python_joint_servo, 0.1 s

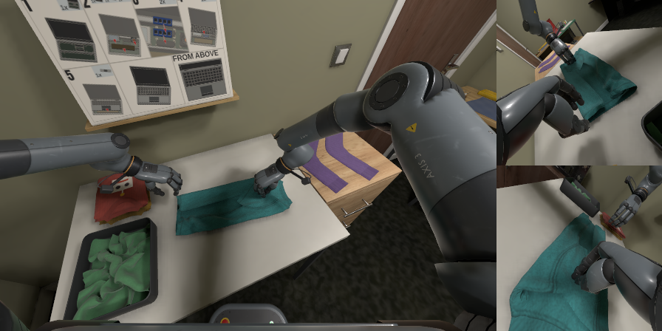R joints 101 27 -139 73 -158 -42 -119, 524 -62 21, 0 5 -100, -23 97 5, 0, tips 14 46 121, 24 49 124, 6 50 125, -13 48 121. L joints 75 85 -99 104 139 -40 -78, 493 285 82, 1 -3 -100, -19 98 -3, 30, tips 17 -23 123, 26 -70 124, 6 -71 125, -15 -70 121. Torso joints 736. Base. Head 0 49. Camera 128 0 639, 66 0 -75, 0 -100 0
right.servo_j([1.764, 0.477, -2.428, 1.274, -2.764, -0.733, -2.082])
right.gripper.move(0.000)
right.move_thumb(0.014, 0.046, 0.121)
right.move_index(0.024, 0.049, 0.124)
right.move_middle(0.006, 0.050, 0.125)
right.move_ring(-0.013, 0.048, 0.121)
left.servo_j([1.302, 1.492, -1.720, 1.817, 2.434, -0.706, -1.369])
left.gripper.move(0.030)
left.move_thumb(0.017, -0.023, 0.123)
left.move_index(0.026, -0.070, 0.124)
left.move_middle(0.006, -0.071, 0.125)
left.move_ring(-0.015, -0.070, 0.121)
torso.move(0.736)
base.move(0.000, 0.000, 0.000)
head.move(0.000, 0.849)

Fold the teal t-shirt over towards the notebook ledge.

right.servo_j([1.760, 0.476, -2.430, 1.269, -2.766, -0.735, -2.080])
right.move_thumb(0.022, 0.074, 0.106)
right.move_index(0.022, 0.029, 0.114)
right.move_middle(0.006, 0.039, 0.119)
left.servo_j([1.302, 1.491, -1.720, 1.816, 2.434, -0.706, -1.368])
left.gripper.move(0.031)
left.move_thumb(0.017, -0.022, 0.123)
left.move_index(0.025, -0.070, 0.124)
left.move_ring(-0.015, -0.071, 0.121)
